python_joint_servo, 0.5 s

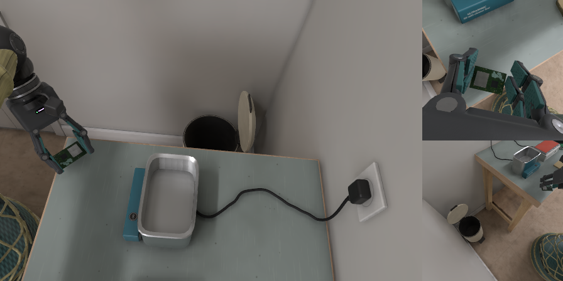R joints 167 45 40 127 118 103 143, 489 -321 953, 2 -52 -85, -100 -1 -2, 59. Torso joints 301. Camera 444 -720 1589, 40 32 -86, 74 -67 10
arm.servo_j([2.917, 0.778, 0.706, 2.219, 2.051, 1.804, 2.501])
arm.gripper.move(0.059)
torso.move(0.301)

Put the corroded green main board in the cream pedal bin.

arm.servo_j([2.839, 0.536, 0.713, 1.921, 2.215, 1.852, 2.717])
arm.gripper.move(0.057)
